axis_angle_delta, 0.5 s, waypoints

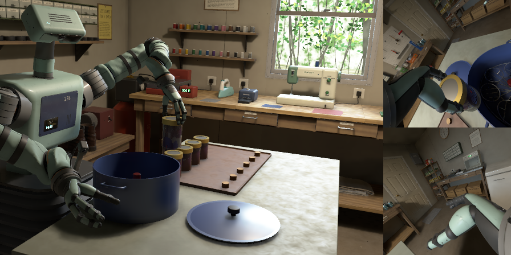R 555 -425 208, 92 17 -34, 19 -98 0, 81, tips 13 -10 103, 20 86 105, 5 88 105. L 451 145 286, 0 1 -100, -90 44 1, 66, tips 13 -3 105, 20 -82 106, 5 -81 105. Base. Camera 979 -1097 571, -34 91 -23, 93 35 5

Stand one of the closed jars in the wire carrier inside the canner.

right position: 0.0 -0.1 0.0; rotation: 0.79 -0.17 0.59 0.1; thumb: 0.0 -0.1 0.0; index: 0.0 0.2 0.0; middle: 0.0 0.0 0.0
left position: 0.1 -6.0 -10.0; rotation: -0.09 0.01 -1.00 9.4; gripper: 5.1; thumb: 0.0 -3.5 -0.6; index: -0.2 1.3 0.2; middle: 0.1 2.1 -0.3
base: 0.0 0.0 0.0
